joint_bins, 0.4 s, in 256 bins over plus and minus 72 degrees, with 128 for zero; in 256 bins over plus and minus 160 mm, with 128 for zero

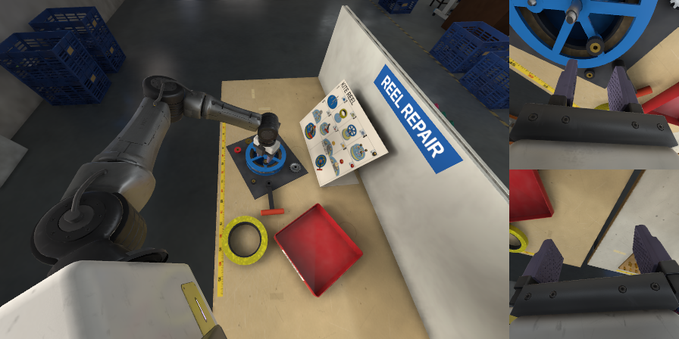R joints 104 72 -94 125 99 -95 53, 400 -340 361, 0 0 -100, 0 -100 0, 94. L joints 77 60 -100 100 80 -71 -124, 494 358 128, 0 0 -100, 24 -97 0, 42. Torso joints 409. Head 52 60. Camera 200 53 741, 30 39 -87, 79 -61 0

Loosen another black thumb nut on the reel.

128 128 128 128 128 128 128 255 123 124 127 120 127 134 98 114 128 128 128
